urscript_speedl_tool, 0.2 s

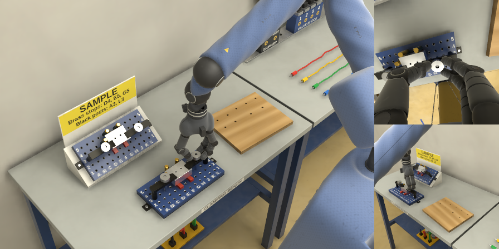R 37 1195 1097, 0 100 -1, 91 0 41, 21, tips 0 -23 177, 15 20 178, -15 20 178. Base. Camera 2155, 1 70 72, 100 -1 0

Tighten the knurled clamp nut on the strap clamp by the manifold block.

speedl(in_tool([0.002, -0.002, 0.000, 0.02, 0.02, 1.85]), a=5)
rq_move(245)
set_thumb([0.000, 0.000, 0.000])
set_index([0.000, 0.000, 0.000])
set_middle([0.000, 0.000, 0.000])
set_base([0.000, 0.000, 0.00])
